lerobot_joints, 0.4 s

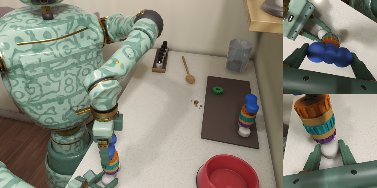R joints 70 23 -71 54 -80 100 -127, 517 -51 18, -39 82 -42, 90 43 0, 39. L joints 120 1 -113 74 146 -90 144, 501 -29 135, 0 0 -100, -78 62 0, 92. Torso joints 321. Base. Camera 953 -243 667, -66 48 -58, 59 81 0
{"right_j1.pos": 70.4, "right_j2.pos": 22.6, "right_j3.pos": -71.2, "right_j4.pos": 54.0, "right_j5.pos": -79.6, "right_j6.pos": 99.8, "right_j7.pos": -127.1, "right_grip.pos": 36, "left_j1.pos": 120.2, "left_j2.pos": 0.6, "left_j3.pos": -113.2, "left_j4.pos": 74.5, "left_j5.pos": 145.8, "left_j6.pos": -90.5, "left_j7.pos": 143.9, "left_grip.pos": 83, "t1.pos": 321.2, "forward.pos": 0.0, "left.pos": 0.0, "turn_left.pos": 0.0}

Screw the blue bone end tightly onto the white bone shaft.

{"right_j1.pos": 70.4, "right_j2.pos": 22.6, "right_j3.pos": -71.2, "right_j4.pos": 53.8, "right_j5.pos": -79.5, "right_j6.pos": 100.0, "right_j7.pos": -127.3, "right_grip.pos": 0, "left_j1.pos": 119.0, "left_j2.pos": 1.1, "left_j3.pos": -111.9, "left_j4.pos": 74.6, "left_j5.pos": 144.4, "left_j6.pos": -91.3, "left_j7.pos": 138.9, "left_grip.pos": 74, "t1.pos": 321.0, "forward.pos": 0.0, "left.pos": -0.1, "turn_left.pos": 0.0}
